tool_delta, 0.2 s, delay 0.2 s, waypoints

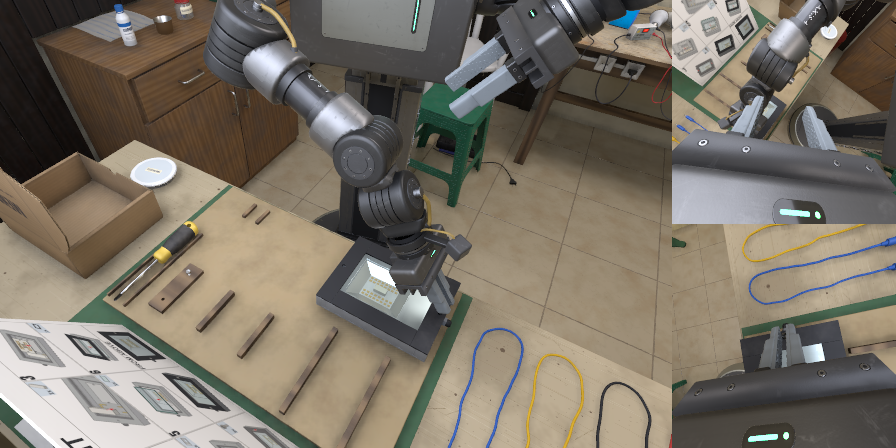R 191 565 350, 49 82 -29, -51 0 -86, 8. L 160 255 460, -67 74 6, 10 1 99, 56. Base. Camera 651, 2 74 68, 100 -3 0

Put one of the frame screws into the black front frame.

R492501511500500500492 L500500501 B500500500
